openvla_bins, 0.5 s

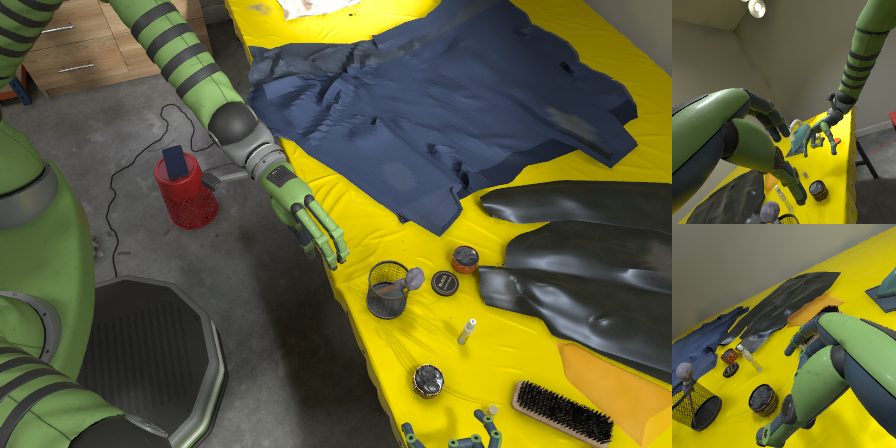R 171 315 744, -11 -40 91, 99 -16 5, 69, tips 15 -18 143, 15 98 144, 7 34 81. L -23 48 736, 44 83 34, -50 -9 86, 70, tips 15 2 145, 23 -83 144, 6 -83 144. Camera 889, -1 -56 -83

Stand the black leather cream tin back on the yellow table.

129 128 113 126 128 128 147 128 129 128 128 128 128 128 128 128 128 128 128 128 128 128 152 128 128 128 128 128 128 128 128 128
